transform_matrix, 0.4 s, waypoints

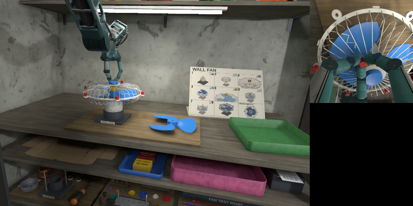R 368 442 203, -1 -11 -99, 29 -95 10, 11, tips 0 -11 152, 13 8 153, -13 8 152. Base. Camera 15 -513 370, 52 81 -27, 85 -53 5
matrix: 0.958 0.286 -0.006 0.368 0.284 -0.953 -0.111 0.442 -0.038 0.105 -0.994 0.203; gripper: 0.011; thumb: 0.000 -0.011 0.152; index: 0.013 0.008 0.153; middle: -0.013 0.008 0.152
base: 0.000 0.000 0.000

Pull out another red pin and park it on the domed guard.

matrix: 0.958 0.286 -0.007 0.368 0.283 -0.952 -0.112 0.442 -0.038 0.105 -0.994 0.202; gripper: 0.023; thumb: 0.000 -0.022 0.152; index: 0.020 0.011 0.152; middle: -0.021 0.012 0.152
base: 0.000 0.000 -0.001
